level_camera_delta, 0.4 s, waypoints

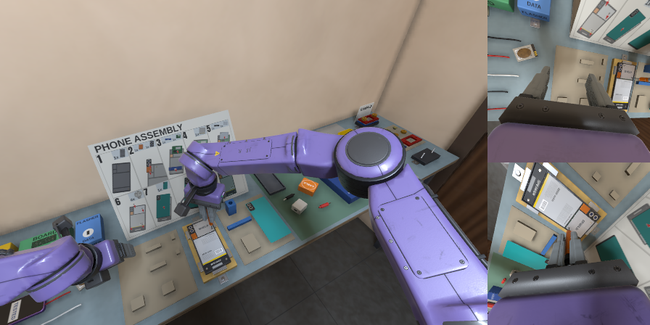R -99 556 397, 0 100 0, -96 0 27, 11. L -309 540 261, -8 87 48, 89 -15 43, 70. Base. Camera 1450, 0 66 75, 100 0 0

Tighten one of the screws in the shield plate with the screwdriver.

R498502503501618500489 L500500501500500500500 B500500500
